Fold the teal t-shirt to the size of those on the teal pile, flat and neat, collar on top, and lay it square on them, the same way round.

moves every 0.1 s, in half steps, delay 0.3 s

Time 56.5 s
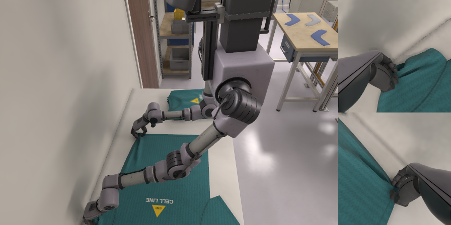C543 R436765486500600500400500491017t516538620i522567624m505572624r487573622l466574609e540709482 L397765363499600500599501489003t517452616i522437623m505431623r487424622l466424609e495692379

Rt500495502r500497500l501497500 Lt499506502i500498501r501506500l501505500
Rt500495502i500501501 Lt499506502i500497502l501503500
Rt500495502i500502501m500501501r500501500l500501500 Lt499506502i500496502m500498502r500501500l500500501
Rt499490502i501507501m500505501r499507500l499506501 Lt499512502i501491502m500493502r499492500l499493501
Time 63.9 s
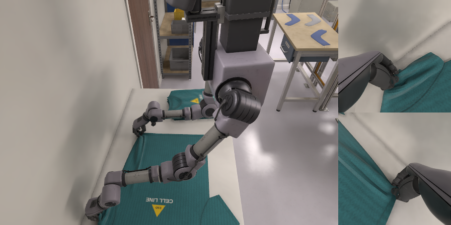C543 R436764487499600500401499490000t514547621i521557625m505558625r489552622l471553609e540710483 L401758364499600500599501488000t515456622i521442625m505443625r489448621l471447609e502697379

R494476511500498504500 L519444508
R493474510 L520440506501502503500
R493470510500500504500 L518434505501502503500
R491464509500500504500 L515432506501502503500
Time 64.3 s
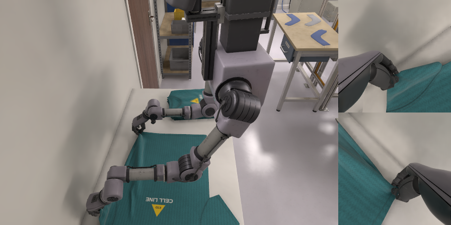C543 R436760489497600500401497489000t514547621i521557625m505558625r489552622l471553609e541710484 L404748365497600500599503487000t515456622i521442625m505443625r489448621l471447609e508700379

R491462509500498504500 L511426506503504504500
R489454508499498506500 L508424506502504505500
R486444509499498506500 L508422506502502505500
R486434509499500506500 L508420506502502505500
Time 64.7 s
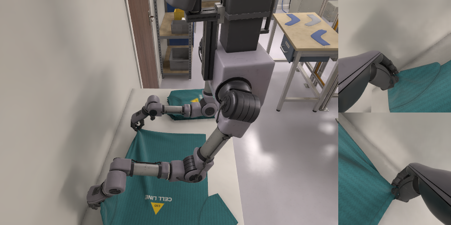C543 R434754491494600500401494488000t514547621i521557625m505558625r489552622l471553609e540710486 L408734366494600500599506486000t515456622i521442625m505443625r489448621l471447609e512702379

R484428509500500509500 L506420506502504508500
R483424507500498509500 L507418504502504508500
R485420508498498508500 L507420504502504508500
R486418506498500508500 L504420505502504508500
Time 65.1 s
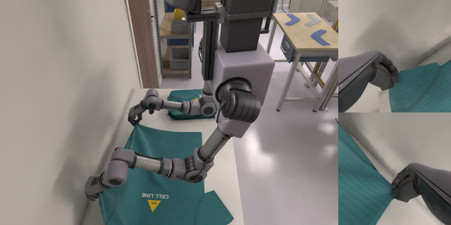C543 R431742492490599499401490487000t514547621i521557625m505558625r489552622l471553609e538710487 L410717368490599502598510484000t515456622i521442625m505443625r489448621l471447609e511702379

R486416504498500508500 L503418504502504508500
R490420502498500508500 L501418503501502507500
R492422502500500509500 L500420500501502507500
R494426503501500507500 L501424503501504507500
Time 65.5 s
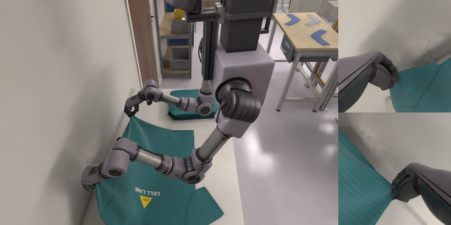C543 R428725494483598498402483487000t514547621i521557625m505558625r489552622l471553609e533710488 L412700369483599503597517482000t515456622i521442625m505443625r489448621l471447609e508700377

R495430502499498506500 L500426500502504505500
R495432502499498506500 L500430500503502506500
R496436503499500506500 L500436500503502506500
R497440501 L500440500502502505500
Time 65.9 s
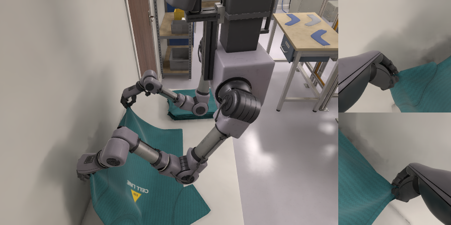C543 R426708494477597498404477487000t513547621i521557625m505558625r489552622l471553609e527709487 L412683369478597504595523480000t515456622i521442625m505443625r489448621l471447609e502696375

R497444501498500504500 L497442501500502504500
R497448501499500506500 L497448501500502504500
R497452501 L499454502503502504500
R498458499498500504500 L500460500503502504500
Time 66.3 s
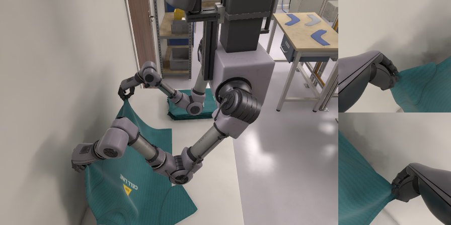C543 R425694495473596497405473487000t513547621i521557625m505558625r489552622l471553609e519707487 L412668369473596506594527479000t515456622i521442625m505443625r489448621l471447609e496691372

R498460499 L498460499
R500466500501500503500 L500466500501502503500
R500468500501500503500 L498470499
R500472500499500502500 L498474499501500503500
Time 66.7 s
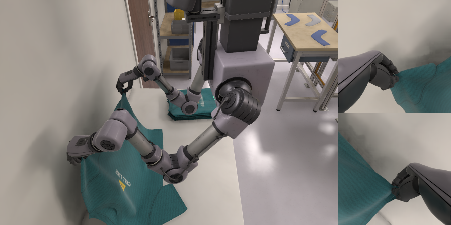C543 R424683495469595496406469487000t513547621i521557625m505558625r489552622l471553609e512705487 L411658370471595508593530478000t515456622i521442625m505443625r489448621l471447609e491686370

R499474502499500502500 L497474501501500503500
R500478500 L499478502
R500480500499500502500 L500480500499502502500
R500488500 L498488499
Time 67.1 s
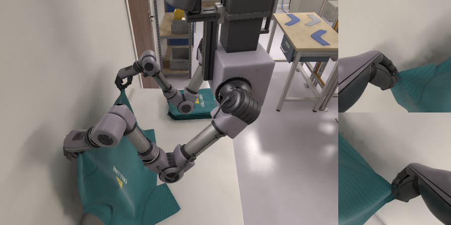C543 R424677495468595496406468487000t513547621i521557625m505558625r489552622l471553609e507703486 L411652370469595508592532477000t515456622i521442625m505443625r489448621l471447609e487683369

hold
L500500500
hold
hold
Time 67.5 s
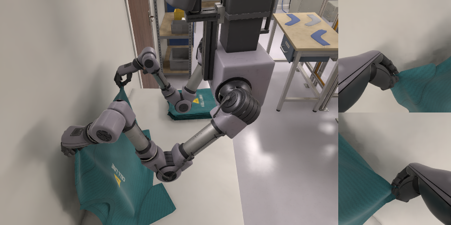C543 R424673495467594495407467487000t513547621i521557625m505558625r489552622l471553609e504701486 L411648370468594508591533476000t515456622i521442625m505443625r489448621l471447609e485680369

hold
hold
hold
hold
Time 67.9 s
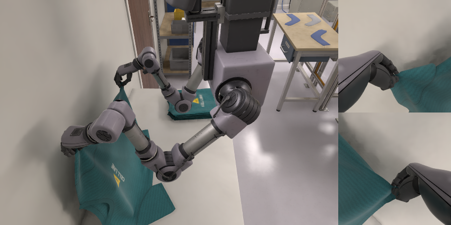C543 R424673495467594495407467487000t513547621i521557625m505558625r489552622l471553609e504701486 L411648370468594508591533476000t515456622i521442625m505443625r489448621l471447609e485680369

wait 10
L500498500
R500494500 L500494500
R500486500e501486498 L500486500e500488500
R500476500e504476497 L500476500e503476499
R500468500e505466498 L500466500e503466499
R500460500e501460498 L500460500e501460498
R500452500e496454500 L498452499e498454499
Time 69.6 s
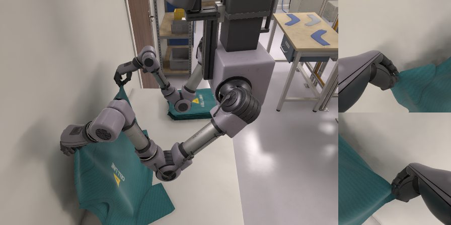C543 R424670495467594495407466487000t513547621i521557625m505558625r489552622l471553609e504700486 L411646370468594508591533476000t515456622i521442625m505443625r489448621l471447609e485679369

R500444500e489452499 L498444499e494450499
R500450500e494454499 L500448500e496452500
R497454501e498456499 L500454500e498456499
R500456500e500456500 L500458500e500458500
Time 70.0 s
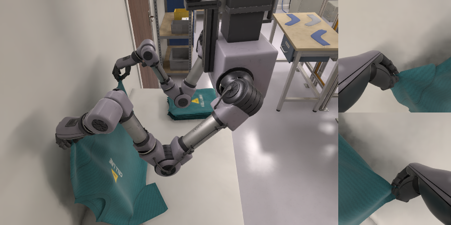C543 R424661495467594495407467487000t513547621i521557625m505558625r489552622l471553609e504692486 L411636370468594508591533476000t515456622i521442625m505443625r489448621l471447609e485671369

R500456500e500458500 L500456500i498524489e500458500
R500460500e503460499 L500458500e500460500
R500460500e500460500 L500460500t506465478l500501500e500460500
R500458500e500460500 L500460500e501460498
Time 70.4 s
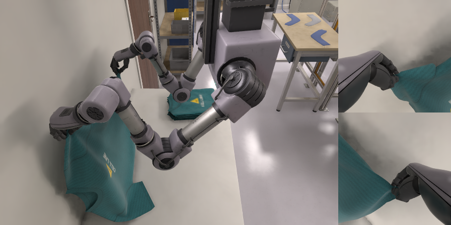C543 R424651495467594495407467487000t513547621i521557625m505558625r489552622l471553609e502682486 L410626370468594508591533476000t515456622i521442625m505443625r489448621l471447609e484661369

R500458500e503458499 L500458500e503460499
R500460500e503460499 L500460500m500513494e503460499
R500458500e500458500 L500456500e500458500
R499456502e498458499 L500454500e498456499
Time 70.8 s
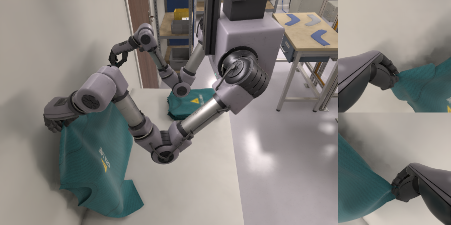C543 R424642495467594495407466487000t513547621i521557625m505558625r489552622l471553609e502673486 L410617370468594508591533476000t515456622i521442625m505443625r489448621l471447609e484651369

R500460500e500460500 L500460500e501460498
R500458500e500460500 L500460500e501460498
R500458500e501458498 L500458500e500458500
R500460500e503460499 L500458500e501458498
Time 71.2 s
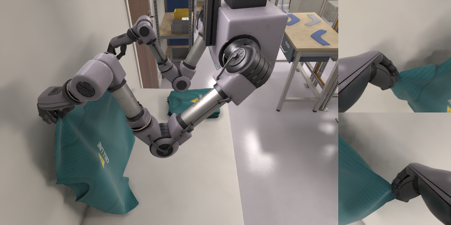C543 R424633495467594496407467487000t513547621i521557625m505558625r489552622l471553609e503664486 L411608370468594508591533476000t515455622i521442625m505443625r489448621l471447609e484642369

R500458500e503458499 L500458500e501458498
R500456500e500456500 L500456500e501458498
R499456502e500456500 L500454500e500456500
R500458500e500458500 L500456500e500458500
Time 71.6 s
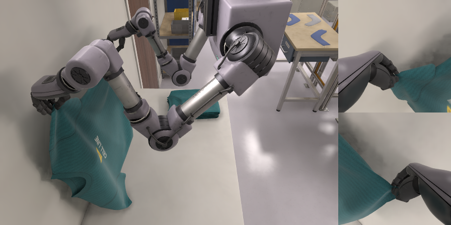C543 R424624495467594495407466487000t513547621i521557625m505558625r489552622l471553609e503655486 L411599370468594508591533476000t515455622i521442625m505443625r489448621l471447609e484634369

R500460500e503460499 L500460500e503460499
R500466500e509462500 L498466499e505464498
R500476500e511470501 L500478500e507474499
R500488500e507484499 L500488500e504486500
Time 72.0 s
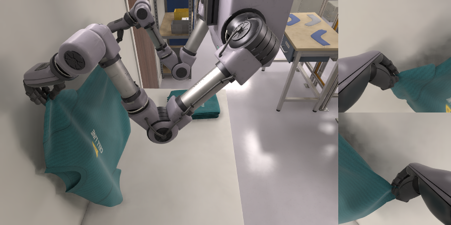C543 R424615495467594495407467487000t513547621i521557625m505558625r489552622l471553609e503646486 L411590370468594508591533476000t515455622i521442625m505443625r489448621l471447609e484624369

L500494500
hold
hold
hold
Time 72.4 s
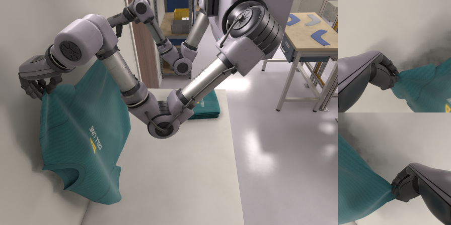C543 R424611495467594495407467487000t513547621i521557625m505558625r489552622l471553609e504639486 L411586370468594508591533476000t515455622i521442625m505443625r489448621l471447609e485619369

hold
hold
hold
hold
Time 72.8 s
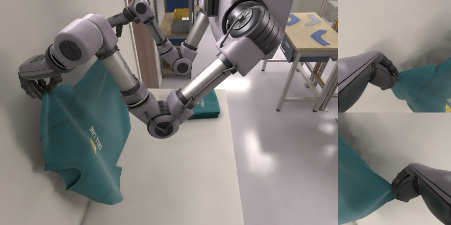C543 R424611495467594495407467487000t513547621i521557625m505558625r489552622l471553609e504639486 L411586370468594508591533476000t515455622i521442625m505443625r489448621l471447609e485618369

hold
hold
hold
hold
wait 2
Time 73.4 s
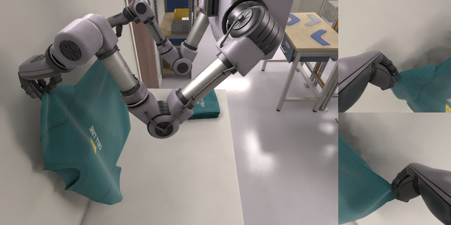C543 R424611495467594495407467487000t513547621i521557625m505558625r489552622l471553609e504639486 L411586370468594508591533476000t515455622i521442625m505443625r489448621l471447609e485618369

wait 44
B500499503
B500497509
B500495517
B499493525
B499491533
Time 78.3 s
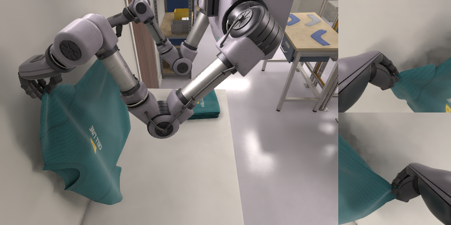C543 R424611494467594495407467487000t513547621i521557625m505558625r489552622l471553609e504639486 L411586369468594508591533476000t515456622i521442625m505443625r489448621l471447609e485618369

B499488541
B500486548
B500484554
Lt507464478 B500482561
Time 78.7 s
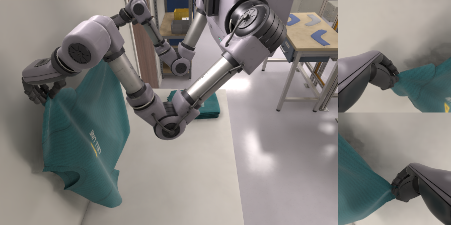C543 R421611488467594493408467480000t513547621i521557625m505558625r489552622l471553609e501639485 L416586362467594506593533483000t515456622i521442625m505443625r489448621l471447609e491618367

B500481565
B500480569
Lt507465477i498525488 B499478575
B499477579
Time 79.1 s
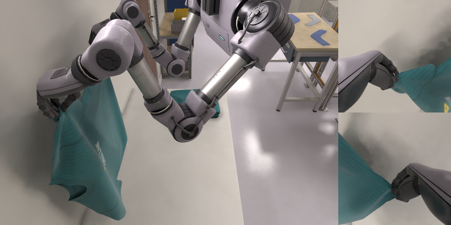C543 R414611473469594488412467466000t513547621i521557625m505558625r489552622l471553609e494639483 L430586348467594501594533498000t515455622i521442625m505443625r489448621l471447609e503618364

B500477580
B501476583
B500476584
B500476585
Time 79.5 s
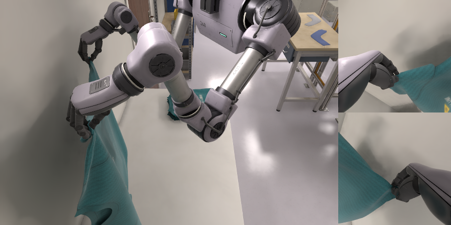C543 R411611450472594482422467447000t513547621i521557625m505558625r489552622l471553609e486639477 L453586332467594493592533518000t514455622i521442625m505443625r489448621l471447609e521618364

Rt508532479 B500476585
B500476581
B500477579
B500478577
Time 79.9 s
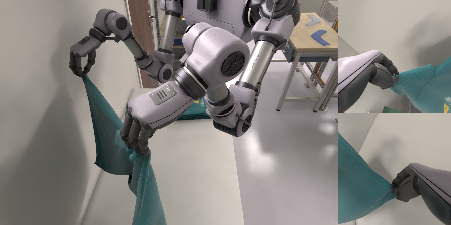C543 R412611424478594475437467430000t513547621i521556625m505558625r489552622l471553609e478639469 L483586320470594485585533541000t514455622i521442625m505442625r489448621l471447609e540618368

B500479572
B500480567
B499481564
B499483559
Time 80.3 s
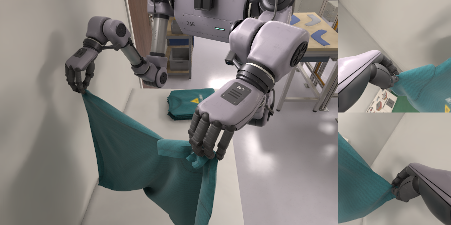C543 R419611400484594471456467417000t513548621i521556625m505558625r489552622l471553609e473639460 L513586316474594479573533560000t514455622i521442625m505442625r489448621l471447609e557618376

B500486551
B500488544
B500489537
B499491529
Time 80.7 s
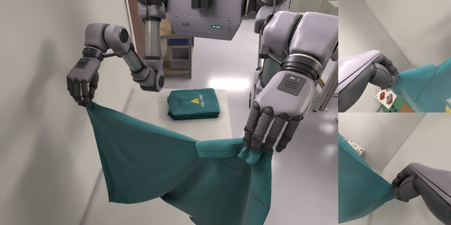C543 R429611383490594468473467410000t513548621i521556625m505558625r489552622l471553609e470639452 L537586319479594474560533573000t514455622i521442625m505442625r489448621l471447609e569618386

B499494522
B500497513
B500499505
hold
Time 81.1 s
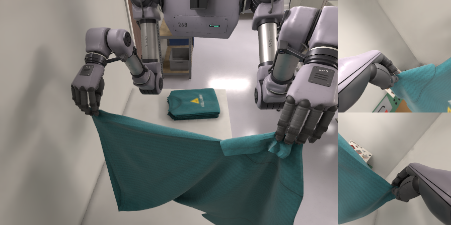C543 R436611374494594467483467407000t513548621i521556625m505558625r489552622l471553609e469639447 L551586322482594472551533579000t514455622i521442625m505442626r489448621l471447609e575618393

hold
hold
hold
L500500500
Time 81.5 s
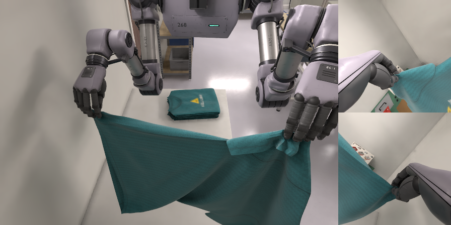C543 R438611372495594467485467407000t513548621i521556625m505558625r489552622l471553609e469639446 L554586323483594472549533580000t514455622i521442625m505442626r489448621l471447609e576618394

hold
hold
hold
hold
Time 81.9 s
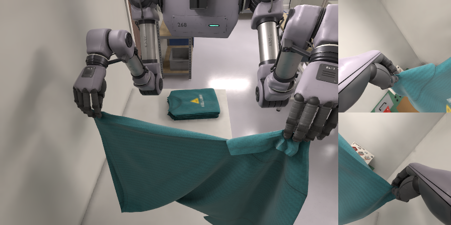C543 R438611372495594467485467407000t513548621i521556625m505558625r489552622l471553609e469639446 L554586323483594472549533580000t514455622i521442625m505442626r489448621l471447609e576618394

hold
hold
hold
hold
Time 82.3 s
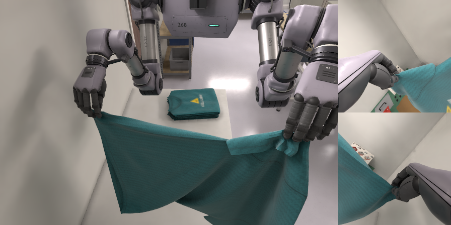C543 R438611372495594467485467407000t513548621i521556625m505558625r489552622l471553609e469639446 L554586323483594472549533580000t514455622i521442625m505442626r489448621l471447609e576618394

hold
hold
hold
hold
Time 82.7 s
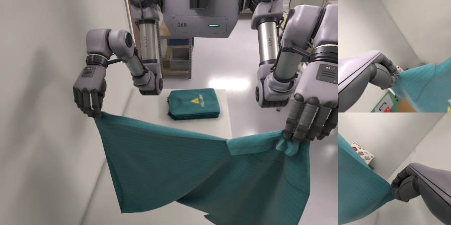C543 R438611372495594467485467407000t513548621i521556625m505558625r489552622l471553609e469639446 L554586323483594472549533580000t514455622i521442625m505442626r489448621l471447609e576618394

hold
hold
hold
hold
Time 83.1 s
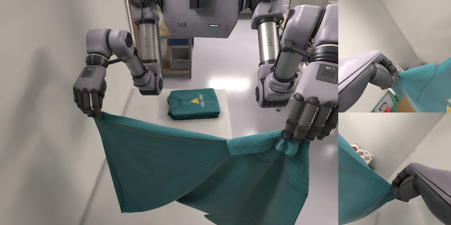C543 R438611372495594467485467407000t513548621i521556625m505558625r489552622l471553609e469639446 L554586323483594472549533580000t514455622i521442625m505442626r489448621l471447609e576618394

hold
hold
hold
hold
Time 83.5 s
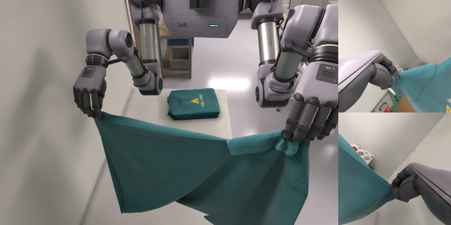C543 R438611372495594467485467407000t513548621i521556625m505558625r489552622l471553609e469639446 L554586323483594472549533580000t514455622i521442625m505442626r489448621l471447609e576618394

hold
hold
hold
hold
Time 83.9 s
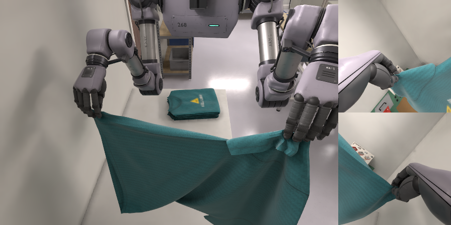C543 R438611372495594467485467407000t513548621i521556625m505558625r489552622l471553609e469639446 L554586323483594472549533580000t514455622i521442625m505442626r489448621l471447609e576618394

hold
hold
hold
hold
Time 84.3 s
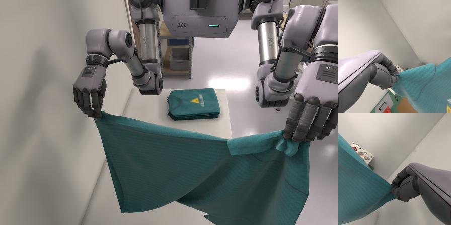C543 R438611372495594467485467407000t513548621i521556625m505558625r489552622l471553609e469639446 L554586323483594472549533580000t514455622i521442625m505442626r489448621l471447609e576618394

R496500473500498500500 L500500487500498500500
R491500448498496499500 L500500475499496502500
R489500431497494501500 L497498467497494501500
R490500429497494501500 L499500468497494501500
R488500419497494501500 L500500462497494501500
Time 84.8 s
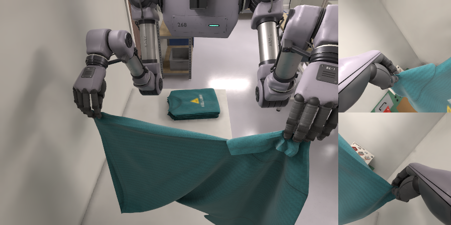C543 R438611370495594467486467407000t513548621i521556625m505558625r489552622l471553609e469639445 L554586322483594472549533581000t514455622i521442625m505442626r489448621l471447609e576618394

R485500413496494500500 L499500459497492501500
R485502404496494500500 L498502456496492503500
R484502399495492502500 L499502454496492503500
R484504397495492502500 L501504455496490500500
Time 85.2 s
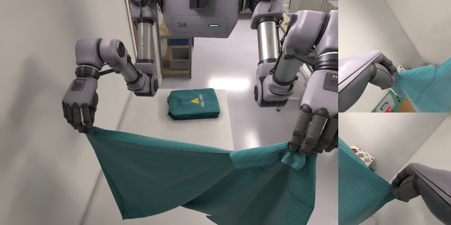C543 R436611354496594466490466407000t513548621i521556625m505558625r489552622l471553609e464635439 L554586314483594470545535582000t514455622i521442625m505442626r489448621l471447609e574616392

R483504396495492502500 L499504454496490500500
R484506401493492501500 L499506459495492502500
R486506411494492499500 L499506463496492503500
R489508431496492500500 L499508472496492503500
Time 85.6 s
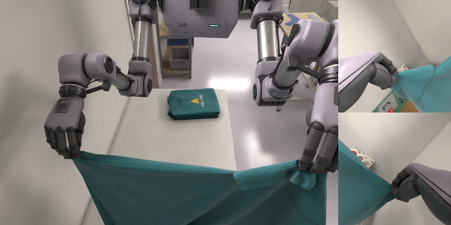C543 R432612333498593463495463407000t513548621i521556625m505558625r489552622l471553609e459627429 L553587305484593467540537584000t514455622i521442625m505442626r489448621l471447609e571613391

R490508450495494502500 L500508479497492501500
R494514472495496502500 L501512489497494501500
R498516487496496500500 L502516496497496501500
R501522498498496499500 L501522503497496501500
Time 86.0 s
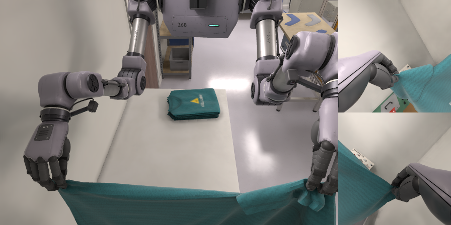C543 R429613315501592461501461408000t513548621i521556625m505558625r489552622l471553609e455617420 L553588297485592463534540585000t514455622i521442625m505442626r489448621l471447609e570612389

R501528503498496499500 L501528507497496501500
R499532506 L502530510
R501534507497498501500 L501534512500498500500
R502532510 L500532513500498500500
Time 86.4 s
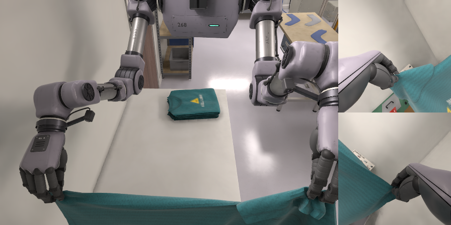C543 R429617311502591459504459409000t513548621i521556625m505558625r489552622l471553609e454616420 L553592295486591461531541586000t514455622i521442625m505442626r489448621l471447609e569614391

R501530512 L501532514
R499526511 L501526514
R501524512500498500500 L501524514
R501522512 L501522514500498500500
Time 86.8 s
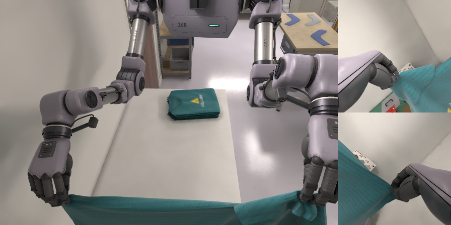C543 R429624312502591458505458410000t513548621i521556625m505558625r489552622l471553609e454620423 L554599298486591461529542586000t514455622i521442625m505442626r489448621l471447609e569620396

R501520512 L502520513
R501512507 L501512507500500500500
hold
hold
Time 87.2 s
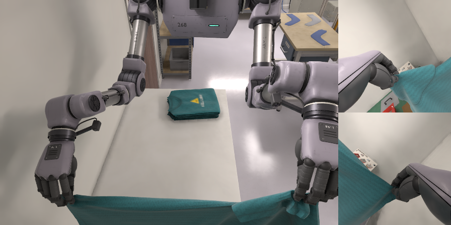C543 R429629315503591458506458410000t513548621i521556625m505558625r489552622l471553609e454624426 L554604301487591460528542586000t514455622i521442625m505442626r489448621l471447609e569624400

R500500500
hold
hold
hold
